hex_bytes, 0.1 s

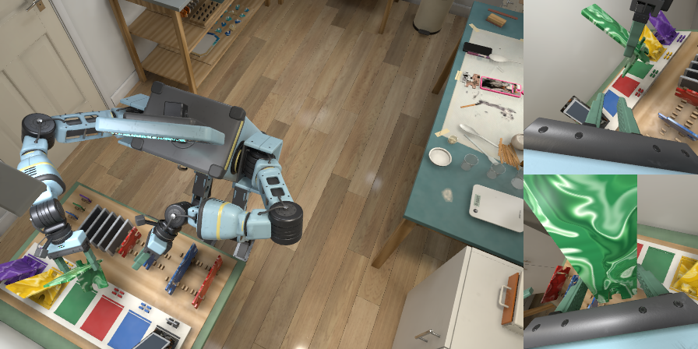R -565 1153 354, 25 81 -53, -97 19 -17, 81. L -387 1128 367, -67 54 -52, -13 60 79, 24. Base. Camera 1417, -1 86 51, 100 1 0

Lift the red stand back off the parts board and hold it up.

78B8748297588758565B177B8317D37F576775DC80800800800
